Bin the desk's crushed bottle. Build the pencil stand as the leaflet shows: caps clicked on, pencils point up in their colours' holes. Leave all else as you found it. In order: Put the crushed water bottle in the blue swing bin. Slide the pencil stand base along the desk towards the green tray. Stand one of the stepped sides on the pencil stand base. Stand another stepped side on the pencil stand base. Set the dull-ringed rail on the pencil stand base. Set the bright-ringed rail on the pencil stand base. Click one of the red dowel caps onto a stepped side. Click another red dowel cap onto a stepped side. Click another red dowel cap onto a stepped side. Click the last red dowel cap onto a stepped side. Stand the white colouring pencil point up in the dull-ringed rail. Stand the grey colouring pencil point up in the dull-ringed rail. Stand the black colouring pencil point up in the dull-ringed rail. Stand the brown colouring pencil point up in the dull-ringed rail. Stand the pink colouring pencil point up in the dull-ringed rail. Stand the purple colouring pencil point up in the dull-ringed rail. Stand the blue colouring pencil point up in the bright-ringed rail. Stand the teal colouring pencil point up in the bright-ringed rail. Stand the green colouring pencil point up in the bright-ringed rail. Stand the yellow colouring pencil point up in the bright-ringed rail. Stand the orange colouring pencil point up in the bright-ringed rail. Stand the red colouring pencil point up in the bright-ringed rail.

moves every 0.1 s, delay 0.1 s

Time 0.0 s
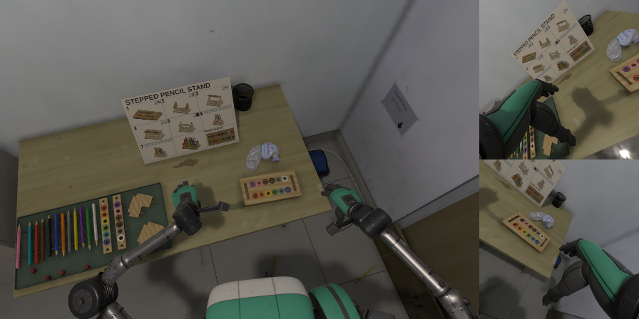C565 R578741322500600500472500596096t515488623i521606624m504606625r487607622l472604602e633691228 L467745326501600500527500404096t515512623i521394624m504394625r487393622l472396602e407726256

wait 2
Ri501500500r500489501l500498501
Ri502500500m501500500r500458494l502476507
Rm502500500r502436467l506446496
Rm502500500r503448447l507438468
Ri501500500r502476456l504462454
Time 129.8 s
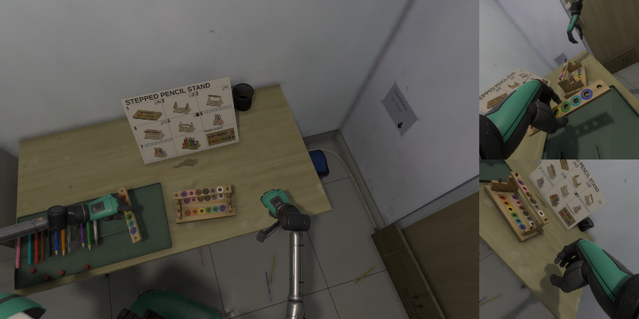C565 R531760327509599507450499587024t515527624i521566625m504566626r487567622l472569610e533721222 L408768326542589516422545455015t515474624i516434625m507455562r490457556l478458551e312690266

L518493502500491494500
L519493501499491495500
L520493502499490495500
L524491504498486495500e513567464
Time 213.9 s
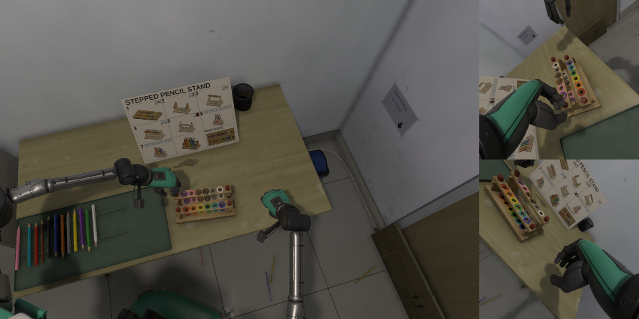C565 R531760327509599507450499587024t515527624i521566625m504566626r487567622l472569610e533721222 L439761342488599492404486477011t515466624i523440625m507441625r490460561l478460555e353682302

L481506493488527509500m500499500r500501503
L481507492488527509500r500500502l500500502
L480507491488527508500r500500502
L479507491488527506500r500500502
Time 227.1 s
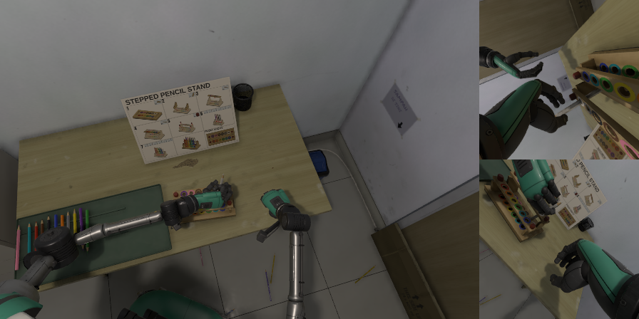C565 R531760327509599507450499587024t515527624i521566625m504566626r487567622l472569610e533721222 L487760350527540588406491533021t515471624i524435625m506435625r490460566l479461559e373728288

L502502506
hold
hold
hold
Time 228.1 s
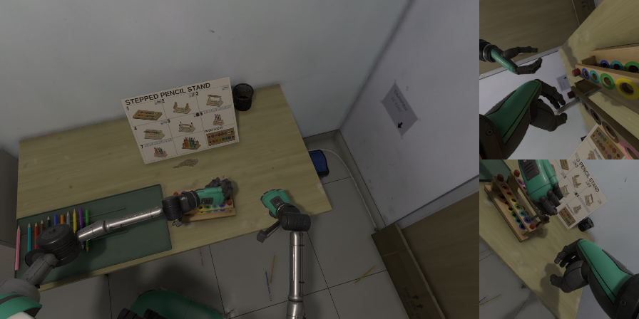C565 R531760327509599507450499587024t515527624i521566625m504566626r487567622l472569610e533721222 L488760352526542587405494532012t515467624i524440626m506440625r490460566l479461559e374728289

L500496499503500498500i500506500m500505500
L499495498506500497500t500498500i500506500m500505500
L498496496509500496500i499502499m500501499
L498497494511500494500t501492497i499503498m500502498r500499498l500500499
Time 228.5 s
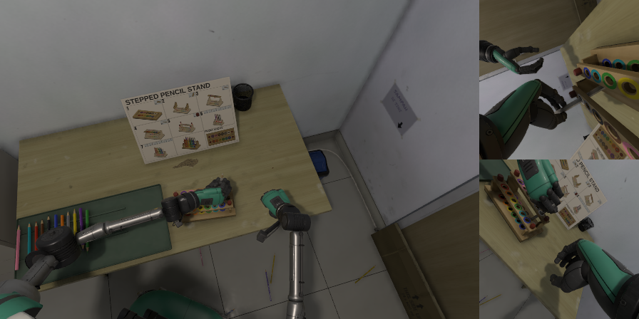C565 R531760327509599507450499587024t515527624i521566625m504566626r487567622l472569610e533721222 L488759352527538588405495531007t515466625i525444626m506444626r490460566l479461559e374730287

L497498494512500493500t501489497i498504498m500502498r500500497l501500497
L497500494512500493500t501490497
L497501494511500494500i499505498m499504498r500500497
L497501495509500495500i499506498r500500497l501500498
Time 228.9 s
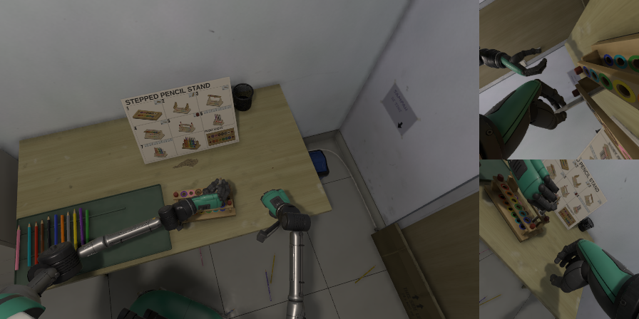C565 R531760327509599507450499587024t515527624i521566625m504566626r487567622l472569610e533721222 L487758350530521593405499531006t515465624i524444626m507444625r490460564l479461557e373739277

L498501497507500496500l500500498
L498501498m500504499r500500497l500500498
L499500499502499499500i499505498l500500498
hold
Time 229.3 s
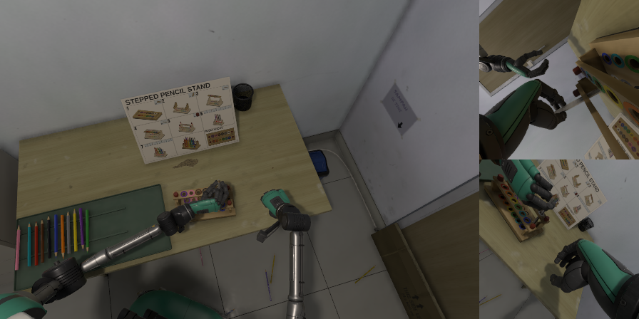C565 R531760327509599507450499587024t515527624i521566625m504566626r487567622l472569610e533721222 L486758349531510595405501531006t515465624i524444626m506444625r490460560l479461555e375745267

Lr500499497l500499498
hold
hold
L500501500500500499500r500499499l500499499
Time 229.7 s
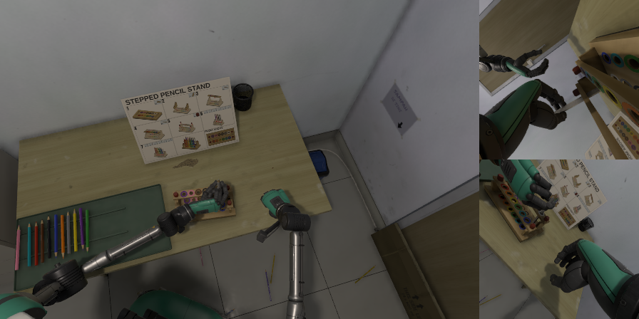C565 R531760327509599507450499587024t515527624i521566625m504566626r487567622l472569610e533721222 L486758349530509595405501530006t515465624i524444626m506444625r490459557l478460552e376746267

L501503499
L501505499500500499500
L500507500501500499500r500499499l500499499
L500508500
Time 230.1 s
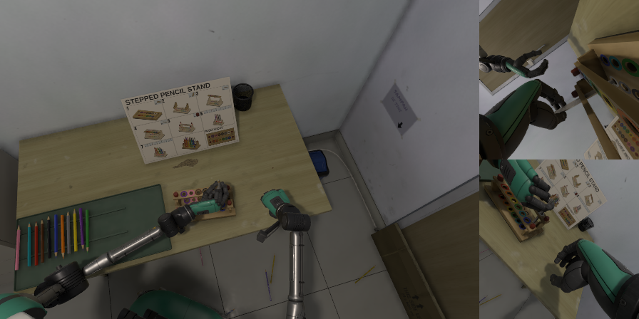C565 R531760327509599507450499587024t515527624i521566625m504566626r487567622l472569610e533721222 L486760349530508595405503530006t515465624i524445625m506444625r490458556l478459551e377747265

L500508500
L500506500
hold
hold
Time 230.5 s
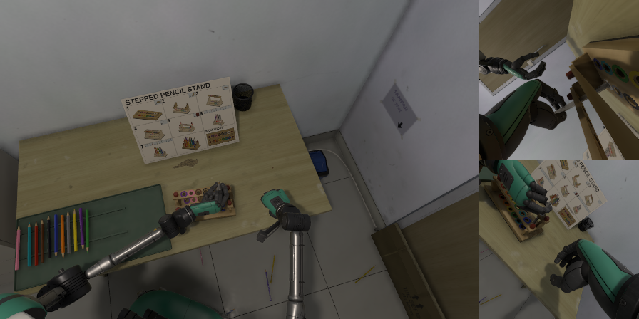C565 R531760327509599507450499587024t515527624i521566625m504566626r487567622l472569610e533721222 L486763349530508595405503530006t515465624i524445625m506444625r490458556l478458551e379747263

Lt501493498i499504499m500503498r500499500
Lt500498500i500501500m500501500
L500501499t500501500i500499500m500499500r500501500
Lt500501500i500499500m500499500r500501500
Lt500502500i500498500m500498500
Lt500502500i500497500m500497500
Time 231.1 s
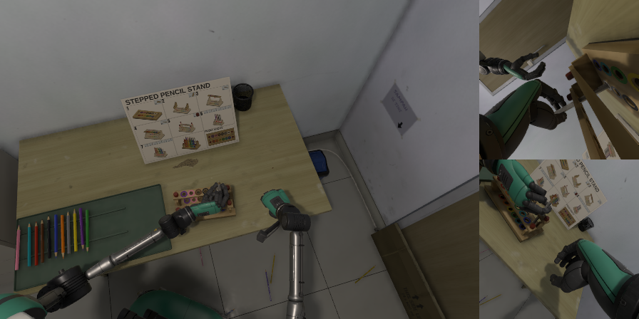C565 R531760327509599507450499587024t515527624i521566625m504566626r487567622l472569610e533721222 L486763348530508595405503530009t514467625i524443626m506443625r490458556l478458551e379748263

Lt500503500i500497500m500497500
Lt501501500i500496500m500496500r500501502l500502503
Lr500501506l500501503
Ll501502506
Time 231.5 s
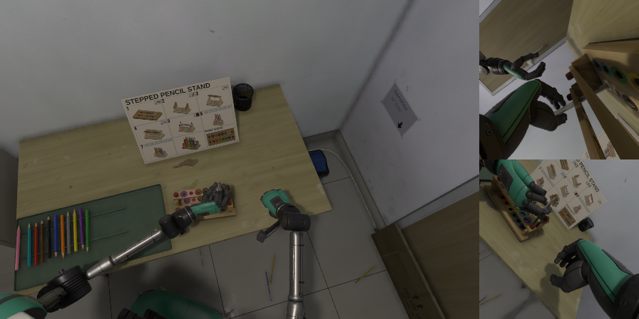C565 R531760327509599507450499587024t515527624i521566625m504566626r487567622l472569610e533721222 L486763348530508595405503530014t514469625i524440626m506440625r490459556l478458551e379748263

Ll501500504
Lr500500502l500500503
L499499498r500500502l500500502
L497496493
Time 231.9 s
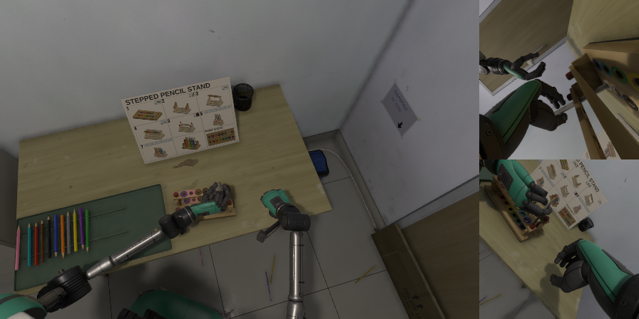C565 R531760327509599507450499587024t515527624i521566625m504566626r487567622l472569610e533721222 L486763348530508595405503530016t515469625i524438626m506438626r491459562l478460557e379748263

L496492487r500500502
L495486483r500500502l500500501
L495481482
L496476486r500500502
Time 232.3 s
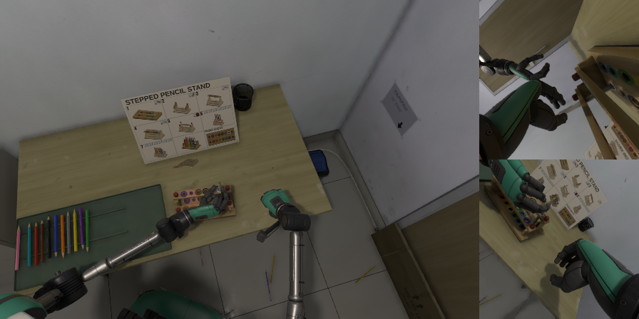C565 R531760327509599507450499587024t515527624i521566625m504566626r487567622l472569610e533721222 L484759343530508595405503530016t515469625i524438626m506438626r491459565l478460558e373748261

L497475491l501501501
L498481494
L499489497
L500495499
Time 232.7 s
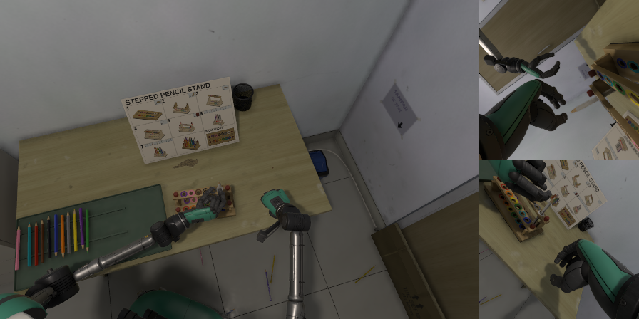C565 R531760327509599507450499587024t515527624i521566625m504566626r487567622l472569610e533721222 L483750339530508595405503530016t515469625i524438626m506438626r491459566l479461560e369747263

hold
hold
hold
L499500500500500499500
L496498503500500498500
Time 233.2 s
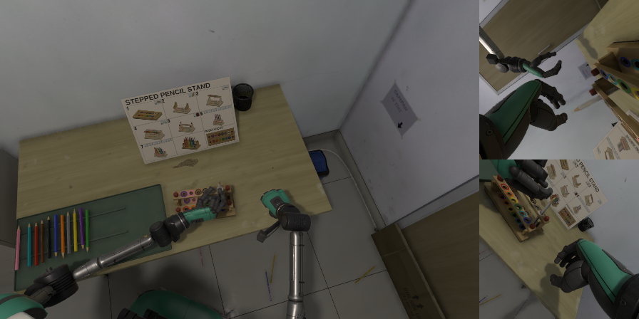C565 R531760327509599507450499587024t515527624i521566625m504566626r487567622l472569610e533721222 L483749339530508595405503530016t515469625i524438626m506438626r491459566l479461560e369747263

L492494509499499495500
L485490517499499491500
L478488522500499488500
L470486526500499486500
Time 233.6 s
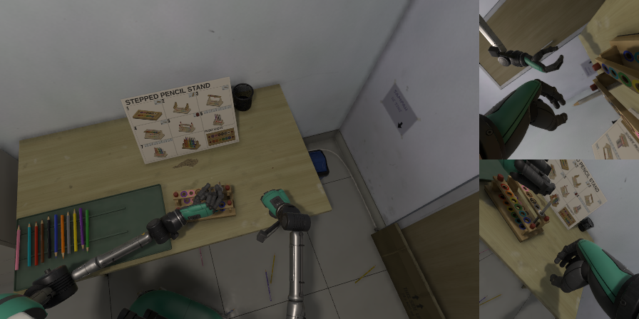C565 R531760327509599507450499587024t515527624i521566625m504566626r487567622l472569610e533721222 L478746344530506595405512529016t515469625i524438626m506438626r491459566l479461560e367747262

L464486527500501485500
L457487527499503486500e487500494
L451491525498505487500e487501490
L444498521496508490500e487502487
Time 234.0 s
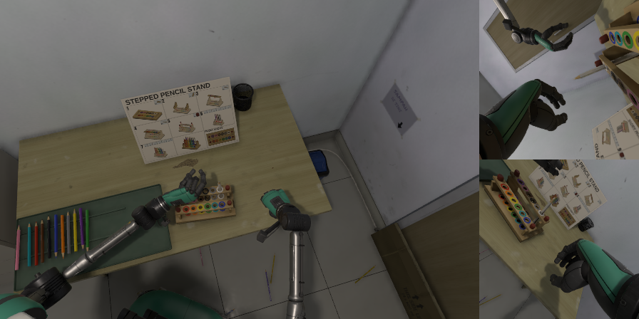C565 R531760327509599507450499587024t515527624i521566625m504566626r487567622l472569610e533721222 L463740355533501594410532531016t515469625i524438626m506438626r491459566l479461560e362747260

L439506516493510493500e485501487
L436515509489511497500e484500487
L431524503484512502500e482499487
L426533496479511506500e482498487
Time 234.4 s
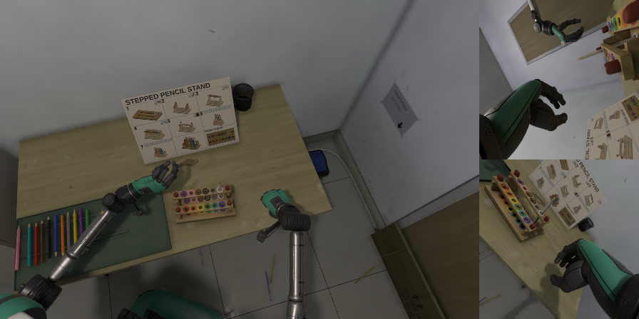C565 R531760327509599507450499587024t515527624i521566625m504566626r487567622l472569610e533721222 L441744361545506589418542538016t515469625i524438626m506438626r491459566l479461560e356747256

L420540489473509509500e482497487
L416543481468507512500e482497487
L412544474464504514500e482496487
L411542468461499514500e482495488
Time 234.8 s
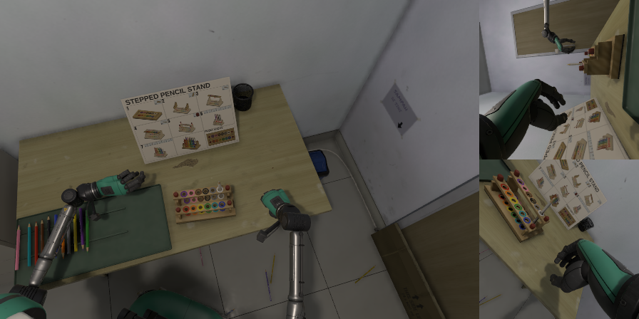C565 R531760327509599507450499587024t515527624i521566625m504566626r487567622l472569610e533721222 L403764354553548569417546532016t515469625i524438626m506438626r491459566l479461560e347746249

L413536462460495513500e483494488
L417529458461493513500e485494489
L425521457463491512500e487495491
L435514459466489510500e488495492
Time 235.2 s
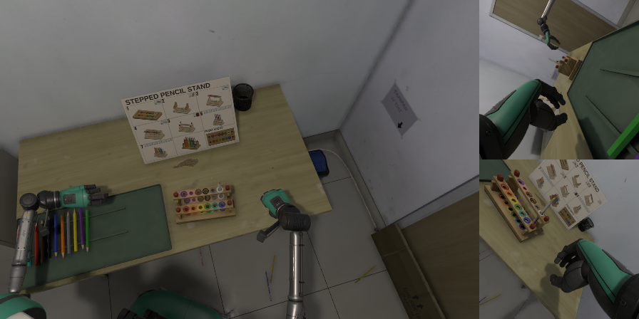C565 R531760327509599507450499587024t515527624i521566625m504566626r487567622l472569610e533721222 L367779337537586534408539502016t515469625i524438626m506438626r491459566l479461560e340744244

L447509463471490509500e490496493
L459504470477491507500e492496495
L471502478484493505500e495497497
L484500487491496503500e497498498
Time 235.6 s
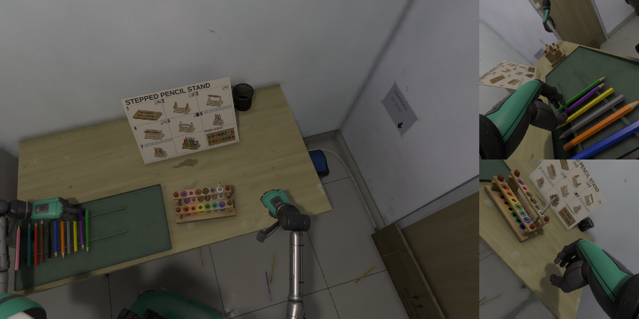C565 R531760327509599507450499587024t515527624i521566625m504566626r487567622l472569610e533721222 L345784321525597502406524476016t515469625i524438626m506438626r491459566l479461560e337742241

L494500495496499502500
hold
hold
hold
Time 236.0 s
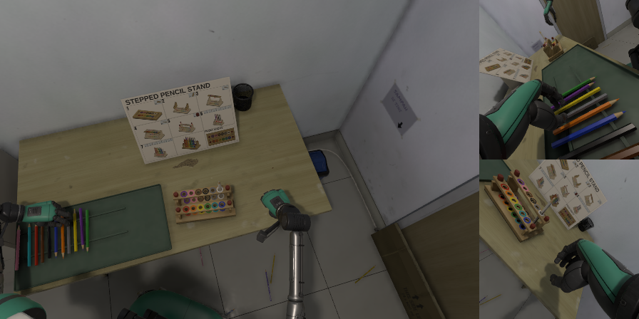C565 R531760327509599507450499587024t515527624i521566625m504566626r487567622l472569610e533721222 L342784319523597497406521473016t515469625i524438626m506438626r491459566l479461560e337742241

Lt500497500i500504500m500503500
Lt500497499i499503499m500502499
Lt500493499i499504499m500503499r499500497l500500498
Lt500499500m500501500r499500500l499500500
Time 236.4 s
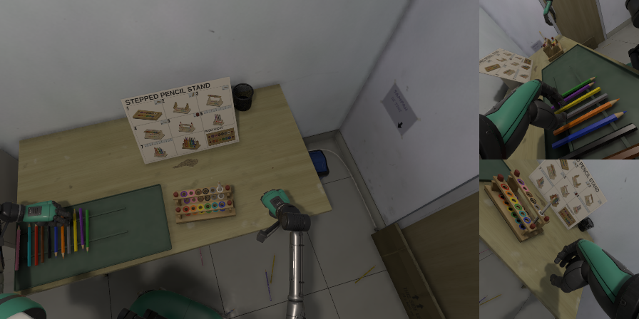C565 R531760327509599507450499587024t515527624i521566625m504566626r487567622l472569610e533721222 L342784319523597497406521473011t515466624i524441625m506440625r491459566l479461560e337742241

Lt500496499i500503500m500502500r500500499l500500499
Lt500497499r500500497l500499498
L500501499t500501500i500499500m500501500r500500501l501500501
L501508499
